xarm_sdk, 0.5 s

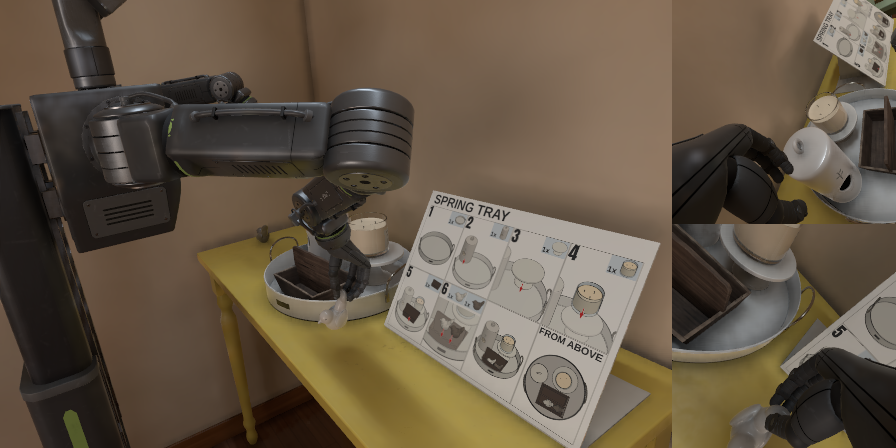R 373 -166 114, -30 -3 -95, 95 8 -31, 6, tips 13 29 104, 18 46 105, 4 47 106, -10 41 102, -23 43 92. L 438 259 332, 0 0 -100, -82 57 0, 26, tips 13 -20 105, 18 -58 105, 3 -59 105, -11 -59 102, -23 -61 92. Base. Camera 9 -846 517, 45 83 -32, 86 -50 -10
right.set_servo_cartesian([373.5, -166.4, 114.1, -162.2, 0.2, 95.0])
right.set_gripper_position(59)
right.move_thumb(13.1, 28.6, 104.1)
right.move_index(18.3, 46.0, 104.7)
right.move_middle(3.7, 47.4, 105.7)
right.move_ring(-10.4, 40.9, 102.1)
right.move_little(-23.4, 42.9, 91.5)
left.set_servo_cartesian([437.9, 259.1, 332.1, -180.0, -0.1, -124.9])
left.set_gripper_position(275)
left.move_thumb(12.7, -19.9, 104.5)
left.move_index(18.0, -58.5, 105.0)
left.move_middle(2.9, -58.6, 104.9)
left.move_ring(-10.9, -59.2, 102.1)
left.move_little(-22.9, -60.8, 91.5)
base.move(0.0, 0.0, 0.0)

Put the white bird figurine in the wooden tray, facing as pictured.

right.set_servo_cartesian([364.7, -131.2, 128.4, -161.2, -1.2, 81.8])
right.set_gripper_position(0)
right.move_thumb(13.1, 41.0, 99.2)
right.move_index(17.5, 39.5, 102.0)
right.move_middle(4.1, 40.4, 102.4)
right.move_ring(-10.4, 41.7, 102.1)
right.move_little(-23.3, 42.8, 91.5)
left.set_servo_cartesian([438.0, 259.2, 332.0, -180.0, -0.1, -124.9])
left.move_index(17.9, -59.3, 105.0)
left.move_middle(3.0, -58.8, 104.8)
left.move_little(-22.9, -60.2, 91.3)
base.move(0.0, 0.1, 0.0)
